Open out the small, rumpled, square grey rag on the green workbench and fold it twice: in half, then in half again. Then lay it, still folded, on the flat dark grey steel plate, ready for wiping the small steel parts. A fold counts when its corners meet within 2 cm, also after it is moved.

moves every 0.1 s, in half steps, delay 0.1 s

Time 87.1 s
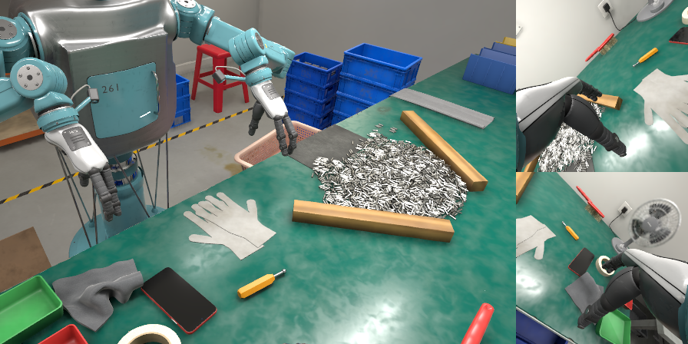C535 R433614395500600499570500429096t515488623i521606624m504606625e348592399 L514615455500600500430500572096t515512623i521394624m504394625e520594538

hold
R500508500 L500508500e497520495
R502524499e498510494 L502524499e490556485
R502540499501500502500e497520488 L502540499501500502500e487584477
R502546499e498530487 L501548497e486594476
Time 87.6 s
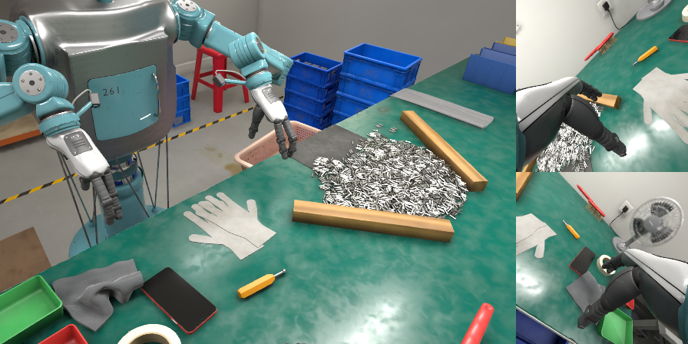C535 R433617395499600500570500429096t515488623i521606624m504606625e348593399 L514619455500600500430500572096t515512623i521394624m504394625e520599536

R500542500e499534488 L500544500e488588475
R498530501e499530488 L498530501e488576475
R498514501499500498500 L498512501499500498500e484552477
R498500501 L498500501e487526487
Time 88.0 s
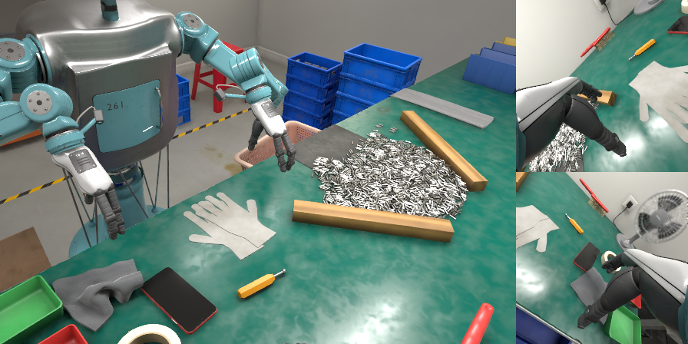C535 R433625395499600500570501429096t515488623i521606624m504606625e348600396 L514627455499600500430499572096t515512623i521394624m504394625e517617531

hold
hold
R502504499
hold
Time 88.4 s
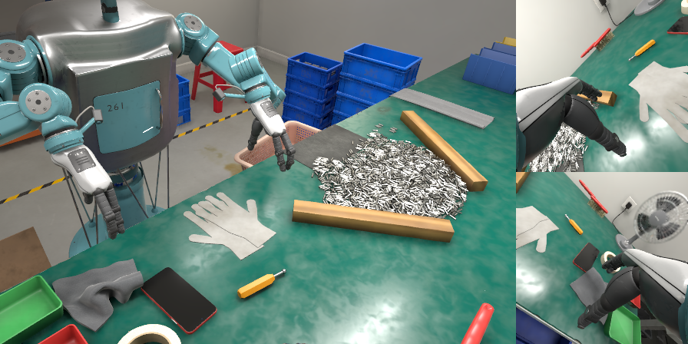C535 R433625395500600499570500429096t515488623i521606624m504606625e348600396 L514626455500600500430500572096t515512623i521394624m504394625e515621530

R498506497t500504501i500496501m500496500 L504500507
R493520486499504498500t500510501i500490501m500490500 L515500519e516488528
R487540473498506497500t500511501i500488501m500488500 L528498539e531474557
R479560461497510495500t500512500i500488500m500488500 L543496560e537464584
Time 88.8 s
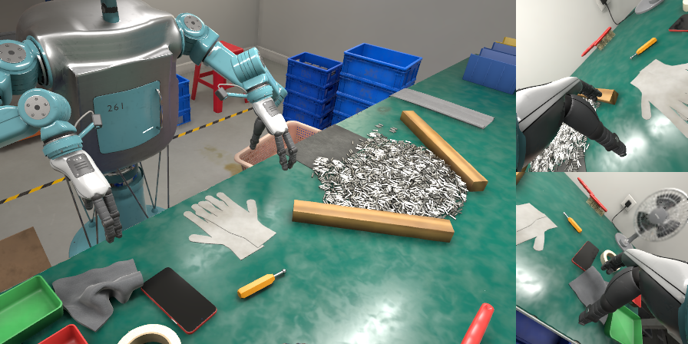C535 R432628393501600499569499428090t515494624i521598626m504600625e346600397 L516626458500600500430500572096t515512623i521394624m504394625e516620532

R477568458495512496500t500512500i500489500m500488500 L553496575e527472598
R480558463495510496500t500512500i500489500m500488500 L557496582e515480601
R486538476t500513500i500488500m500488500 L558498584
R492518488499502498500t500512500i500489500m500488500 L561496584
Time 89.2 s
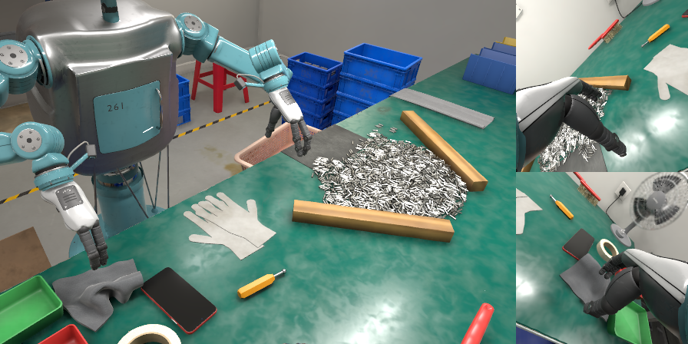C535 R428641385503600496564495423058t515510624i521583626m504584625e337601400 L529625476500600499430500572096t515512623i521394624m504394625e522613557

Rt500511500i500488500m500488500 L561496584502500499500
Rt500510500i500495500m500489500 L560496583
Rt500503500i500494500m500495500 L560496583e482468592
Rt500503500m500497500 L561498584e476462590
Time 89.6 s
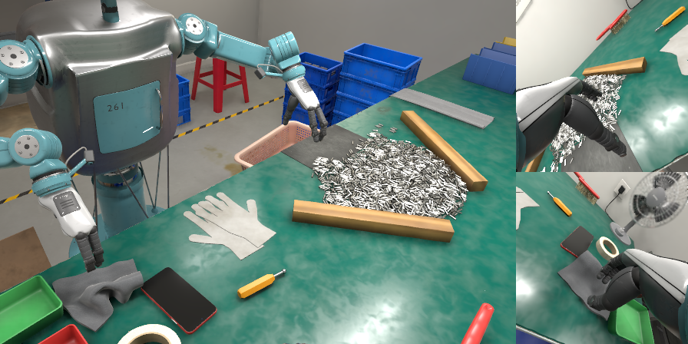C535 R427642384504600496563494423035t515522624i521573626m504571625e336601401 L542625494500600500430500572096t515512623i521394624m504394625e520607578

Rt500500499i500498500 L558498584
Rt501510498i500493498m500495499 L556496580
Rt500502500i500499500m500499500 L552496574e472424569
Rt500507499i500494499m500497499 L542496556e478454543
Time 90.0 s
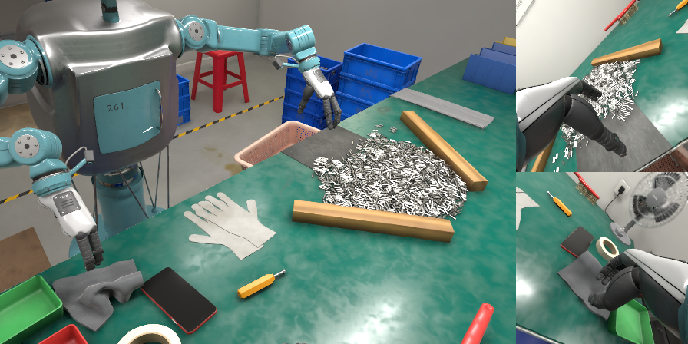C535 R427642384504600496563494423027t516526623i521567625m504568625e336601401 L553624509500600500430500572096t515512623i521394624m504394625e515598592

Rt499497501i500503501m500502500 L527498537e486498519
L513502520
hold
Ri500501500
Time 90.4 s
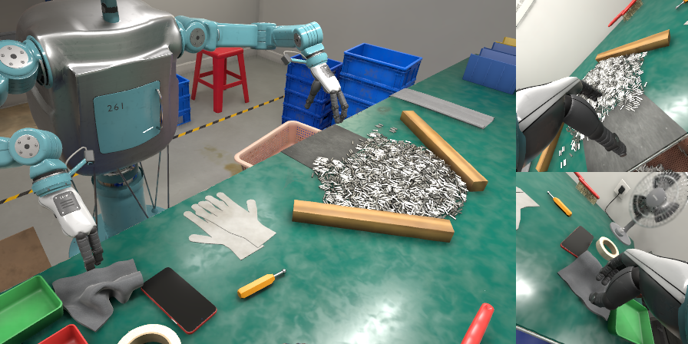C535 R427642384504600496563494423029t515525624i521569625m504569625e336602401 L558624516500600500430500572096t515512623i521394624m504394625e512594597

L500500500
hold
R500514500
R498532501
R499544503499500498500
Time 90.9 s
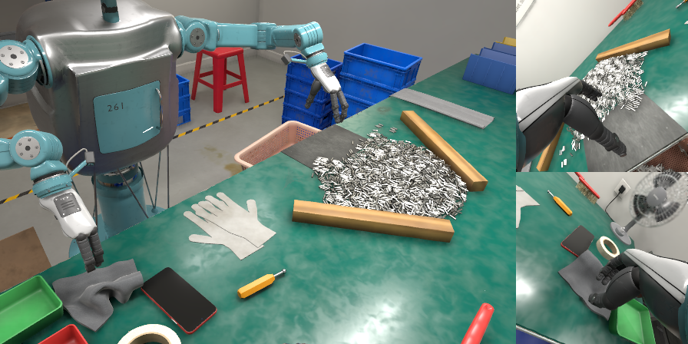C535 R427645384504600496563494423030t515524624i521569625m504569625e336602401 L558624516500600500430500572096t515512623i521394624m504394625e512594597

R499548503
R500544500
R500538500
R500526500
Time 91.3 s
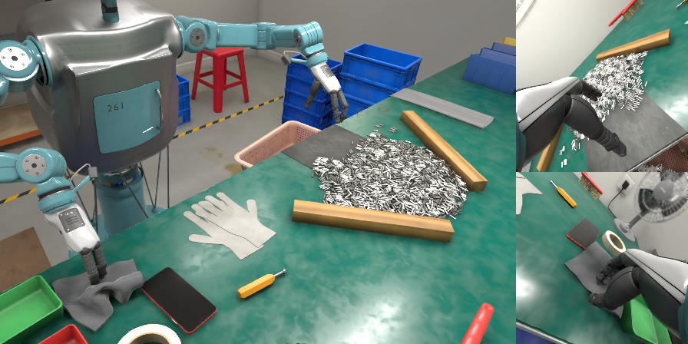C535 R427654385504600495563494423030t515524624i521569625m504569625e336605402 L558624516500600500430500572096t515512623i521394624m504394625e512594597

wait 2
Rt501500500
hold
Rt501501500i500499500
Rt501504500i500495500m500496500
R500508500497502499500
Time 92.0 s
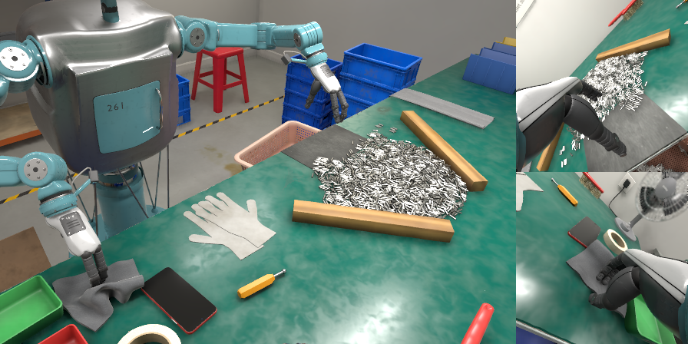C535 R427654385504600495563494423030t515524624i521569625m504569625e336606402 L558624516500600500430500572096t515512623i521394624m504394625e512594597

R501508497i500495500m500496500
R502508496497500499500t501505500i500495500m500496500
R502508496496500498500i500495500m500496500
R502508496495500496500t501506500i500495500m500496500
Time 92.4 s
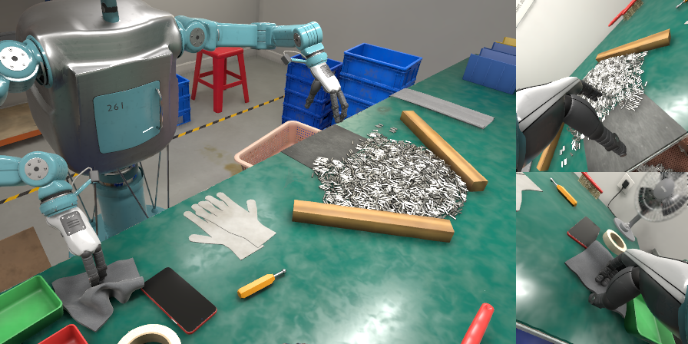C535 R428654384505600494563492423024t515524625i521563626m504564625e336606402 L558624516500600500430500572096t515512623i521394624m504394625e512594597

R501508497495500496500t501506500i500494500m500496501
R501510497495500496500t500507500i500494500m500496501
R501510497494500494500t500507500i500494500m500495500
R501510497491500494500t500507500i500494500m500494500
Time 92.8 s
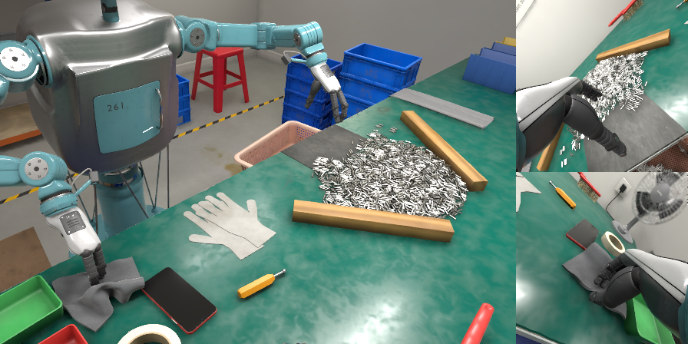C535 R428654384508599491563488423014t515528625i521556626m504560626e335606403 L557623516500600500430500572096t515512623i521394624m504394625e512594597

R501510497491500494500t500508499i500494499m500494499
Rt500508500i500493499m500494500
R501512497496500498500t501507500m500494500
Rt501507500m500495500
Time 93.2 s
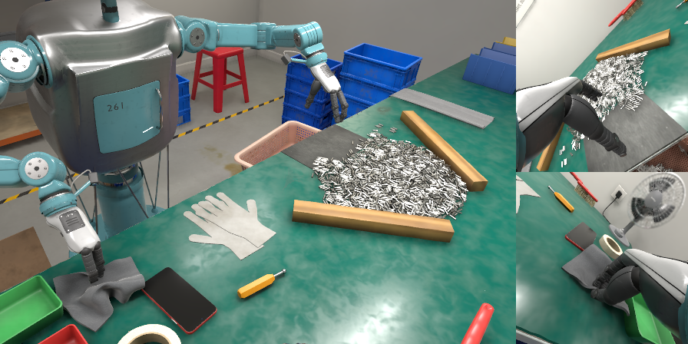C535 R428654384511598487563482424003t515534625i521550625m504553625e334606403 L557623516500600500430500572096t515512623i521394624m504394625e512594597

Rt500509499m500494499
Rt501510497i499495498m500497498
R498512497t502516495i499490496m500495497
Rt503522492i498486494m501493496
hold
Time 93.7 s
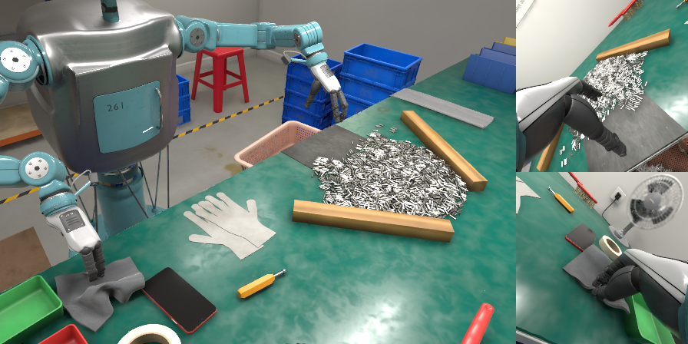C535 R428654384512598486563481424000t514537625i522550625m504550625e333606404 L558624516500600500430500572096t515512623i521394624m504394625e512594597

hold
Ri498488495
hold
hold
hold
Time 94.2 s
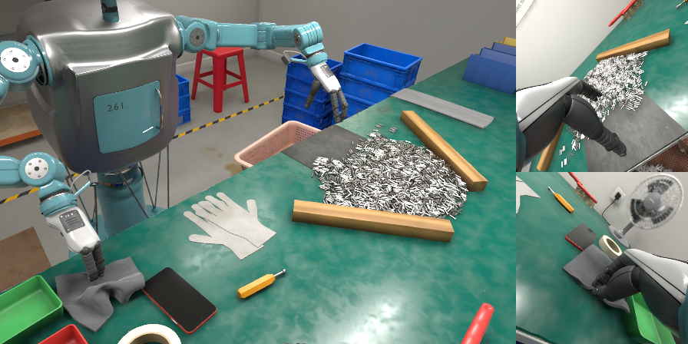C535 R428654384512598486563481424000t514537625i522549625m505549625e333606404 L557623516500600500430500572096t515512623i521394624m504394625e512594597

R499492496502502503500
R499470496506502506500
R504444499510500508500
R506428508514500510500
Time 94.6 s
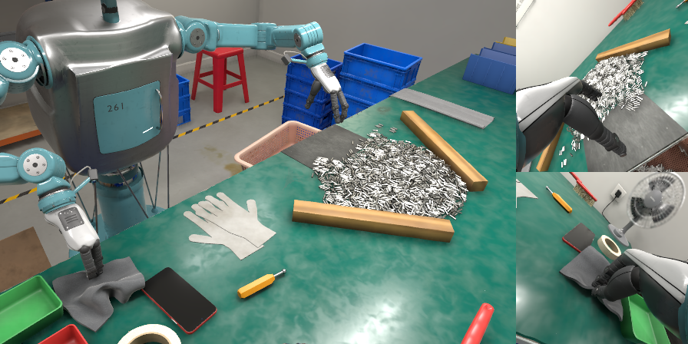C535 R428650383509599489562485423000t514537625i522549625m505549625e334605403 L558624516500600500430500572096t515512623i521394624m504394625e512594597

R509424525517498511500
R513428542517496508500
R518434560519496504500
R522438572518496502500
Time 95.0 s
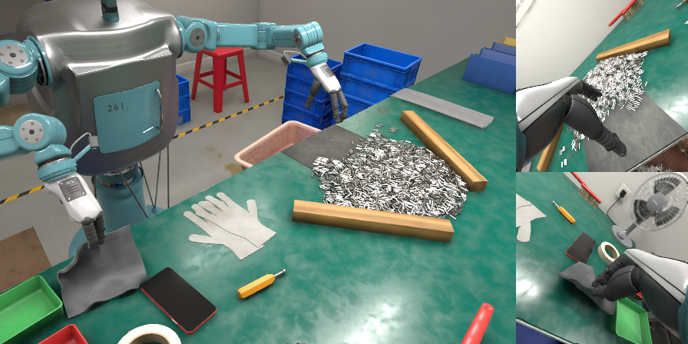C535 R430634390503600500564498423000t514537625i522549625m505549625e340602399 L558623516500600500430500572096t515512623i521394624m504394625e512594597

R523442578518494502500
R525444580520494501500
R523446578520494501500
R521448575518496502500e567476484
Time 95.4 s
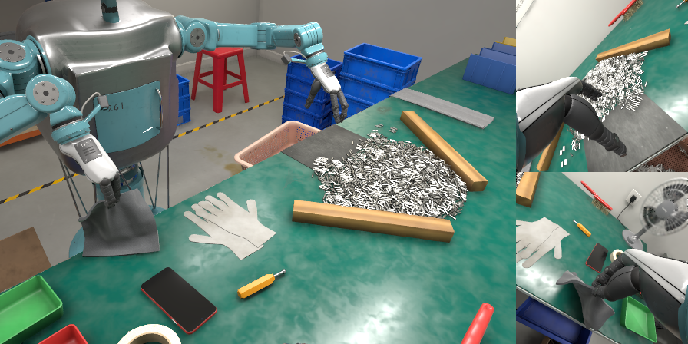C535 R435622407502599514567509426000t514537625i522549625m505549625e352602395 L558623516500600500430500572096t515512623i521394624m504394625e512594597

R518458560516496502500e549464487
R513470542511498502500e529464490
R507486522e513478494
Re503492498
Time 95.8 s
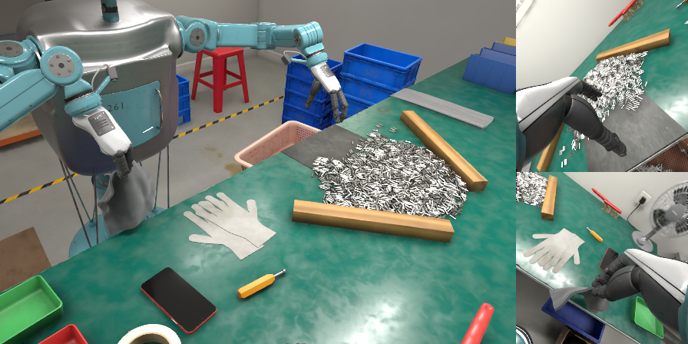C535 R438614419500597523568517429000t514537625i522549625m505549625e363596393 L558623516500600500430500572096t515512623i521394624m504394625e512594597

R500500500502498499500
hold
hold
hold
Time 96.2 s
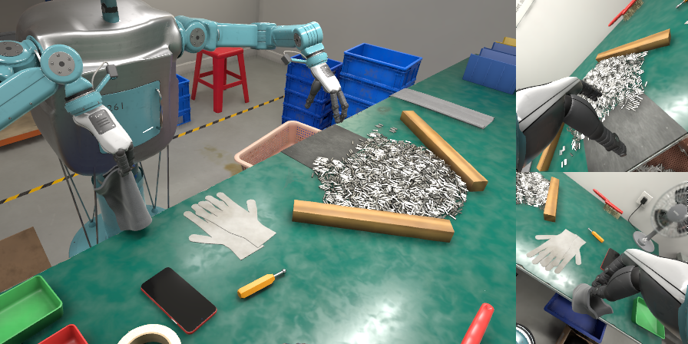C535 R438614419501597524569517430000t514537625i522549625m505549625e363594392 L558623516500600500430500572096t515512623i521394624m504394625e512594597

hold
hold
hold
hold
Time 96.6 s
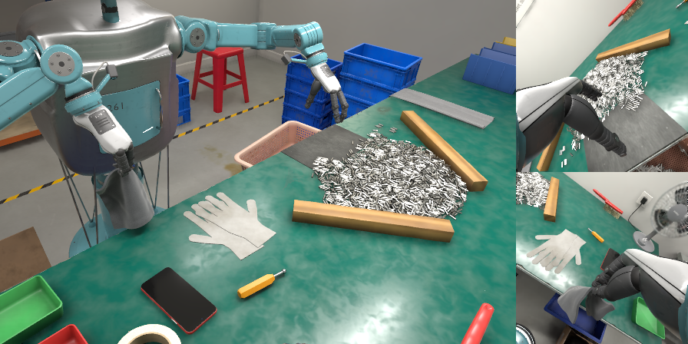C535 R438614419501597524569517430000t514537625i522549625m505549625e363595392 L558624516500600500430500572096t515512623i521394624m504394625e512594597

hold
hold
hold
hold
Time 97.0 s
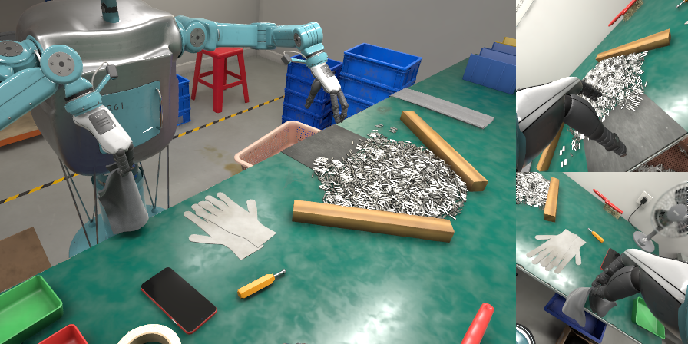C535 R438614419501597524569517430000t514537625i522549625m505549625e363595392 L558624516500600500430500572096t515512623i521394624m504394625e512594597

hold
hold
hold
hold
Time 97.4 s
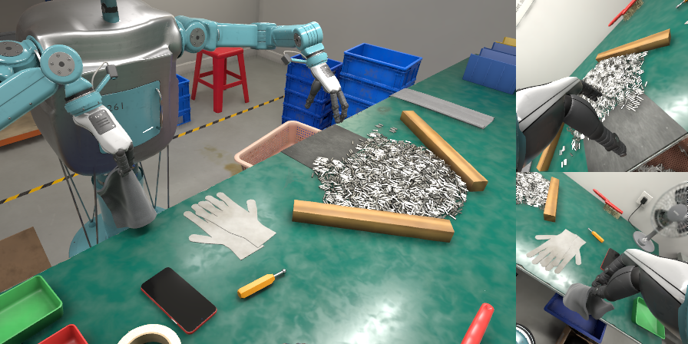C535 R438614419501597524569517430000t514537625i522549625m505549625e363595392 L558624516500600500430500572096t515512623i521394624m504394625e512594597

hold
hold
hold
hold
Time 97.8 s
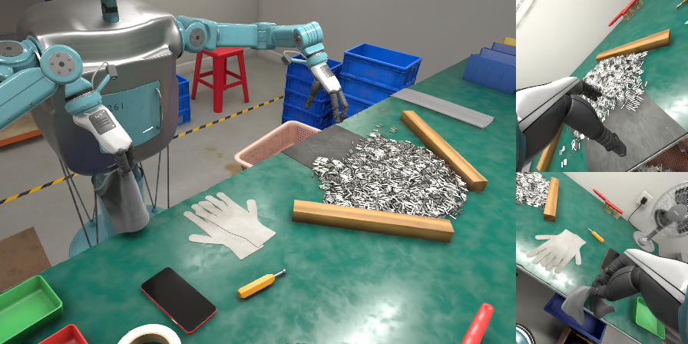C535 R438614419501597524569517430000t514537625i522549625m505549625e363595392 L558624516500600500430500572096t515512623i521394624m504394625e512594597

hold
hold
hold
hold
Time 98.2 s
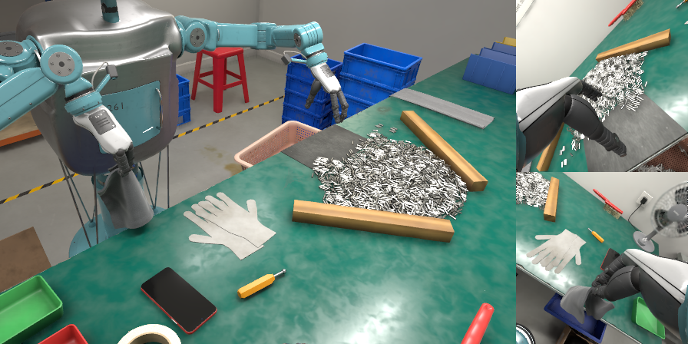C535 R438614419501597524569517430000t514537625i522549625m505549625e363595392 L558624516500600500430500572096t515512623i521394624m504394625e512594597

hold
hold
hold
hold
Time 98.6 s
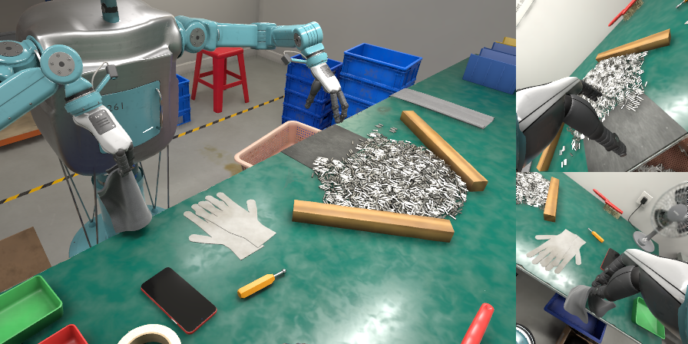C535 R438614419501597524569517430000t514537625i522549625m505549625e363595392 L558624516500600500430500572096t515512623i521394624m504394625e512594597

hold
hold
hold
hold
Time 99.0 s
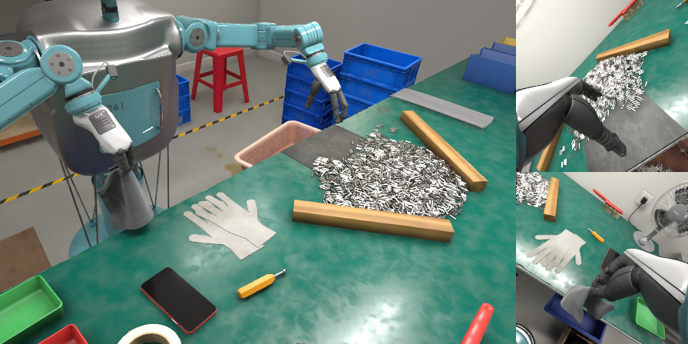C535 R438614419501597524569517430000t514537625i522549625m505549625e363595392 L558624516500600500430500572096t515512623i521394624m504394625e512594597

hold
hold
hold
hold
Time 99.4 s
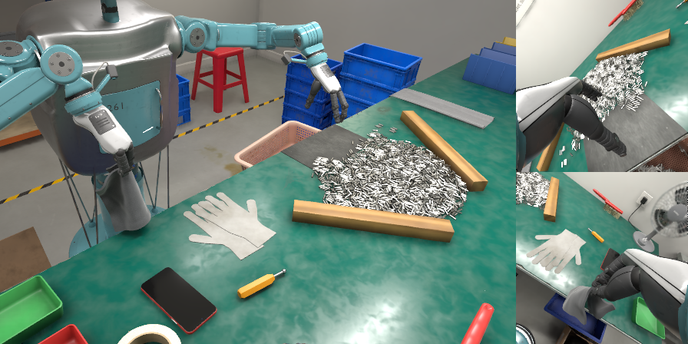C535 R438614419501597524569517430000t514537625i522549625m505549625e363595392 L558624516500600500430500572096t515512623i521394624m504394625e512594597

hold
hold
hold
hold
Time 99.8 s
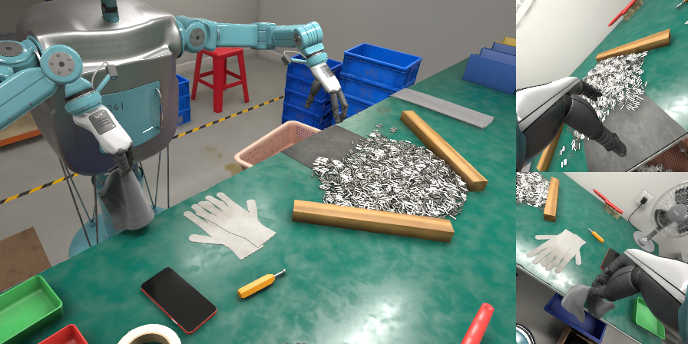C535 R438614419501597524569517430000t514537625i522549625m505549625e363595392 L558624516500600500430500572096t515512623i521394624m504394625e512594597

hold
hold
hold
R505500518501504502500e518490498
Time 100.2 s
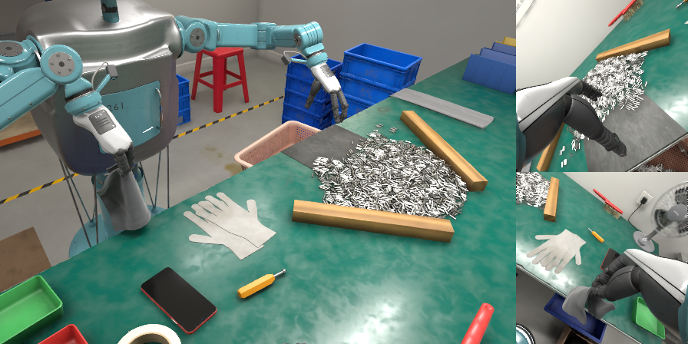C535 R438614419501597524569517430000t514537625i522549625m505549625e363595392 L558624516500600500430500572096t515512623i521394624m504394625e512594597

R514500539502508503500e535478495
R525500565505512504500e560460496
R531500585508516504500e581444499
R536502594509518506500e597434508
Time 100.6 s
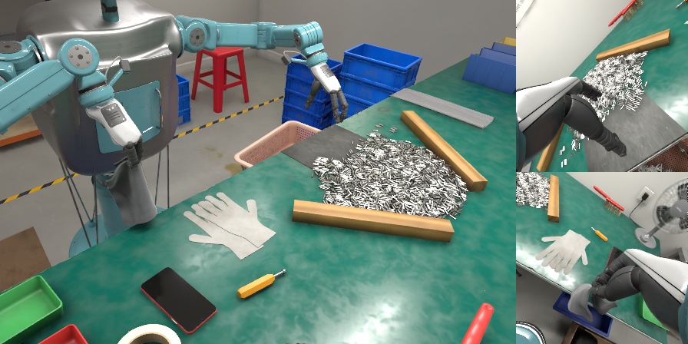C535 R442614429500596527564520426000t514537625i522549625m505549625e370590392 L557624516500600500430500572096t515512623i521394624m504394625e512593598

R542502595509520506500e602426519
R545502593509520506500e599424530
R548502590508518504500e601434543
R557504585508516504500e597446551
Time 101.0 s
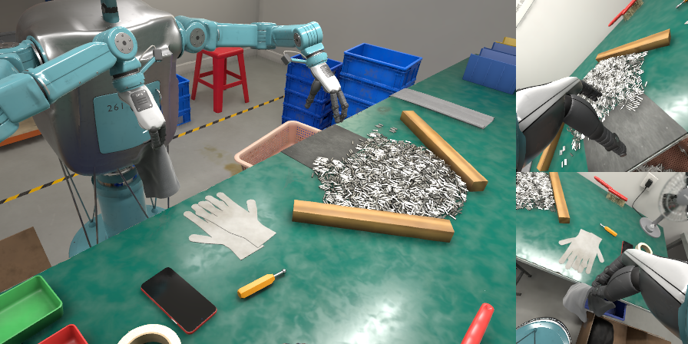C535 R452614452500595532551528418000t514537625i522549625m505549625e396572398 L558623516500600500430500572096t515512623i521394624m504394625e512593598

R563504583508516502500
R568504580508514502500e587474562
R568504577507514503500e579470568
R571504573507514503500e574482571
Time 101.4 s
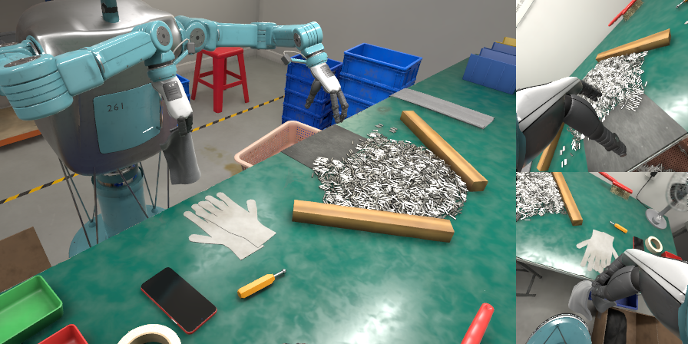C535 R464615467501593537542533415000t514538625i522549625m505549625e411566407 L558624516500600500430500572096t515512623i521394624m504394625e512593598

R572504575508514502500e568492573
R572508575508514502500e559482578
R571512573507514500500e553486580
R567528568508514502500
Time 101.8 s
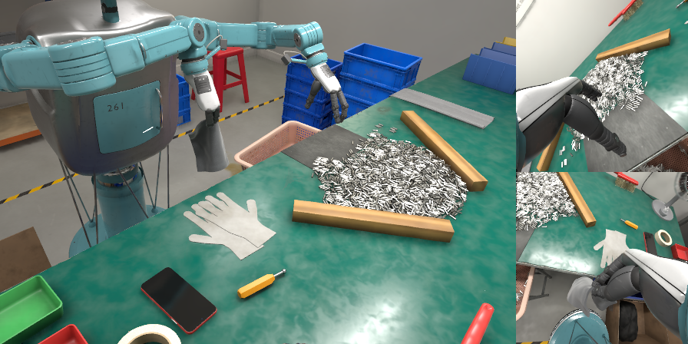C535 R479617483503591541532538413000t514538625i522548625m505549625e426562424 L558624516500600500430500572096t515512623i521394624m504394625e512593598

R563546559508514502500
R552568545511512502500e537558548
R537580530510508501500e526570528
R524574515508504502500e513564513
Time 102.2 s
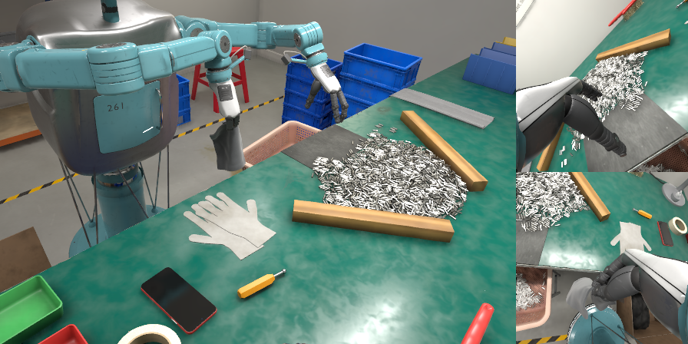C535 R492630495505588547523545413000t514538625i522548625m505549625e437572439 L558623516500600500430500572096t515512623i521394624m504394625e512593598

R514554507506502501500e506556506
R507528503e503536501
R501510502
hold
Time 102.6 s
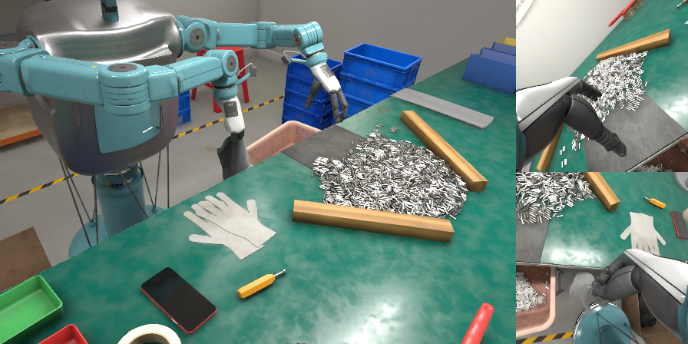C535 R494637496505587549522547414000t514538625i522548625m505549625e438580440 L558624516500600500430500572096t515512623i521394624m504394625e512593598

hold
hold
hold
hold
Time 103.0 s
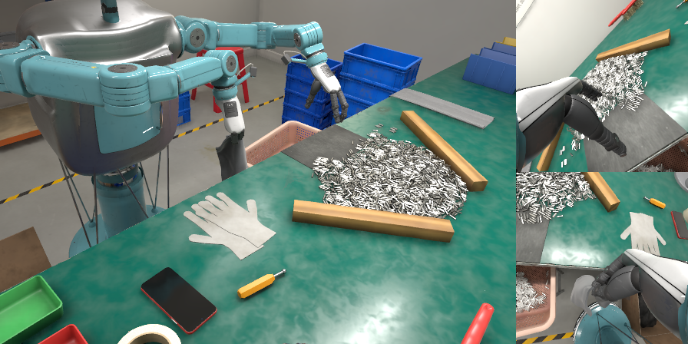C535 R494637496505587549522547414000t514538625i522548625m505549625e438580440 L558624516500600500430500572096t515512623i521394624m504394625e512593598

hold
hold
hold
hold
